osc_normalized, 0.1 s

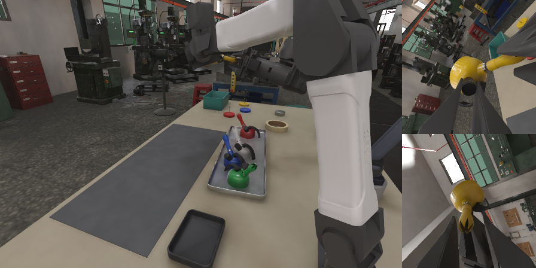R 417 -118 291, 97 -8 21, 23 27 -93, 36. L 467 -89 322, 40 -89 -19, -37 3 -93, 18. Camera 178 583 363, 41 -81 -43, -89 -46 1

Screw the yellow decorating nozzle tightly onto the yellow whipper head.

[-0.005, -0.003, 0.002, -0.115, 0.009, -0.025, 0.04, 0.000, 0.000, 0.000, 0.000, 0.000, 0.000, 0.79]
